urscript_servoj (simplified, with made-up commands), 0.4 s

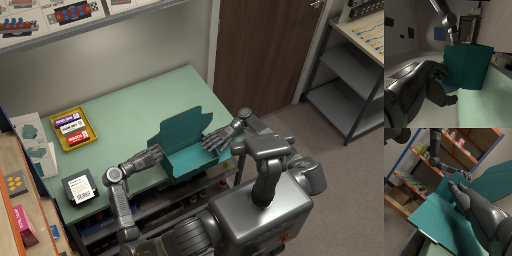R joints 46 20 -29 33 108 -101 -112, 473 -158 851, -12 62 -77, -20 75 63, 30, tips 56 104 74, 27 143 97, 4 153 102, -17 145 98, -39 122 86. L joints 23 28 -9 90 102 -72 -114, 502 147 979, 61 -56 -56, 38 83 -41, 59, tips 15 -10 124, 21 -84 125, 3 -84 125, -13 -85 122, -28 -87 109. Torso joints 359. Base. Camera -396 459 2360, 54 -30 -78, -47 -88 2
right: servoj([0.8025, 0.3562, -0.5039, 0.5725, 1.8796, -1.7573, -1.9483])
right: rq_move(176)
right: set_thumb([0.056, 0.104, 0.074])
right: set_index([0.027, 0.143, 0.097])
right: set_middle([0.004, 0.153, 0.102])
right: set_ring([-0.017, 0.145, 0.098])
right: set_little([-0.039, 0.122, 0.086])
left: servoj([0.4025, 0.4872, -0.1548, 1.5654, 1.7733, -1.2592, -1.9873])
left: rq_move(98)
left: set_thumb([0.015, -0.010, 0.124])
left: set_index([0.021, -0.084, 0.125])
left: set_middle([0.003, -0.084, 0.125])
left: set_ring([-0.013, -0.085, 0.122])
left: set_little([-0.028, -0.087, 0.109])
set_torso([0.359])
set_base([0.000, 0.000, 0.0000])

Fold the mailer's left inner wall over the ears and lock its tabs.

right: servoj([0.8044, 0.3510, -0.5146, 0.5568, 1.8647, -1.7507, -1.9421])
right: rq_move(181)
right: set_index([0.029, 0.140, 0.100])
right: set_middle([0.004, 0.152, 0.103])
right: set_ring([-0.017, 0.145, 0.097])
right: set_little([-0.041, 0.117, 0.091])
left: servoj([0.3711, 0.4653, -0.2663, 1.7486, 1.4822, -1.0712, -1.7399])
left: rq_move(96)
left: set_index([0.020, -0.084, 0.126])
left: set_middle([0.004, -0.084, 0.126])
